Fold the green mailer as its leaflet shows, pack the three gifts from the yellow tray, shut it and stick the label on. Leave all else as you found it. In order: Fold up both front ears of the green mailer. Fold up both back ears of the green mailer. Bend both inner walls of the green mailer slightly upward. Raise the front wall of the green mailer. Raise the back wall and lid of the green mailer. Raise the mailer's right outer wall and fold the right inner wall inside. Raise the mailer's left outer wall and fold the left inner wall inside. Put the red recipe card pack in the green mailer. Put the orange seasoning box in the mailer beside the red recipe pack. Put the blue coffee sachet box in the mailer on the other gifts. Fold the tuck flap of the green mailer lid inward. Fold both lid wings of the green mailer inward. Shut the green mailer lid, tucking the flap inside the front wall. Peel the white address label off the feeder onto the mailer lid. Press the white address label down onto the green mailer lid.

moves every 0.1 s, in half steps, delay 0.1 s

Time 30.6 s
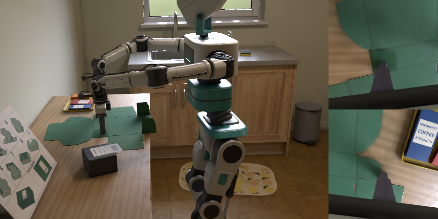C520 R408678730500600499482501598000e462594781 L421679659496598520482480596000e489598612

R505464477473500494500
R506460470469500493500
R507462460470498494500
R508472453476498497500
R512484443486500498500
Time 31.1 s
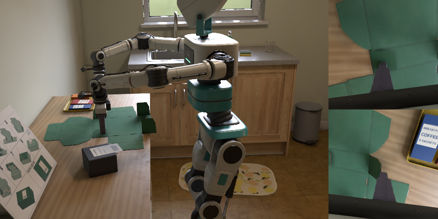C520 R409667724504597476483524595000e464593788 L421679659496598520482480596000e489598612

R513496436499500499500
R514516429506500500500
R510520433510500501500
R510532442507500501500
R509546451e494514459
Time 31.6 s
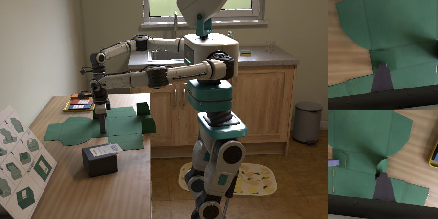C520 R412670707504598480483521596000e461594774 L421679659496598520482480596000e489598612

R506554467e496520472
R502548480e498522479
R501528493 L500506503
R500502500 L500500503
R502478507504500501500 L506480497496500499500
